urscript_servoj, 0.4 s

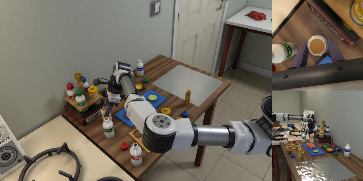R joints -47 99 92 85 -74 -89 91, 874 114 64, 27 34 -90, 77 -64 -1, 43. Torso joints 588. Base. Camera 300 578 735, 50 -61 -62, -80 -60 -5
servoj([-0.8150, 1.7341, 1.6007, 1.4857, -1.2923, -1.5538, 1.5895])
rq_move(155)
set_torso([0.588])
set_base([0.000, 0.000, 0.0000])

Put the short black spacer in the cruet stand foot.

servoj([-0.8146, 1.7333, 1.6012, 1.4852, -1.2920, -1.5532, 1.5898])
rq_move(130)
